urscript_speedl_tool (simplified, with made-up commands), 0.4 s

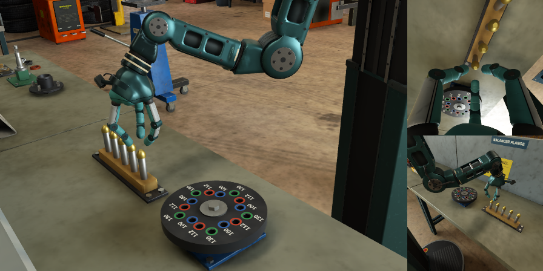R -166 408 841, 0 100 0, 87 0 50, 30, tips 0 -23 153, 20 12 152, -20 12 152. Base. Camera 547, -2 44 90, 100 5 0

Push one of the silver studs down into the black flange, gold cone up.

speedl(in_tool([0.000, -0.001, 0.110, 0.00, 0.00, 0.00]), a=5)
rq_move(203)
set_thumb([0.000, 0.000, 0.000])
set_index([0.000, 0.000, 0.000])
set_middle([0.000, 0.000, 0.000])
set_base([0.000, 0.000, 0.000])
